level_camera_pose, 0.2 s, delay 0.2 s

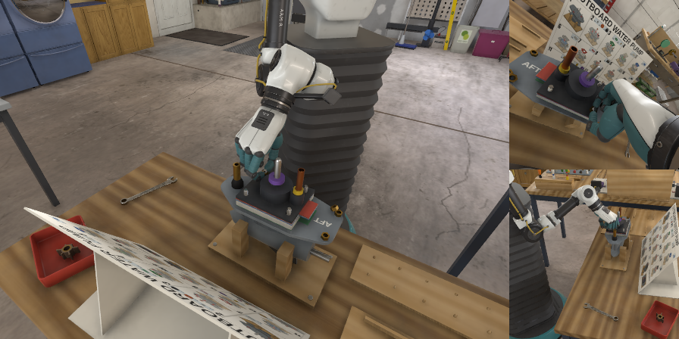R 21 370 463, 1 100 0, -60 0 -80, 2, tips 17 33 106, 18 58 107, 6 43 73, -10 40 64, -22 40 58. Base. Camera 562, 1 61 79, 100 -1 0
R505593366501600500440500420002t500500500i500500500m500500500r500500500l500500500 B500500500

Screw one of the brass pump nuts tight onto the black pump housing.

R506592366500600500406499466000i500499500
